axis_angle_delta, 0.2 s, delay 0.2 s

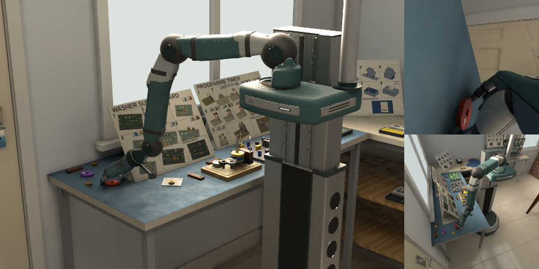R 321 -547 794, -24 -64 -73, 94 -35 0, 40, tips 15 9 125, 15 85 126, 6 44 73. Base. Camera 1496 1144 1625, -66 -68 -31, -72 70 -1

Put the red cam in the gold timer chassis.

position: 0.0 0.0 0.0; gripper: 3.5; thumb: 0.0 0.3 0.0; index: 0.0 -0.4 0.0; middle: 0.0 0.0 0.1
base: 0.0 0.0 0.0
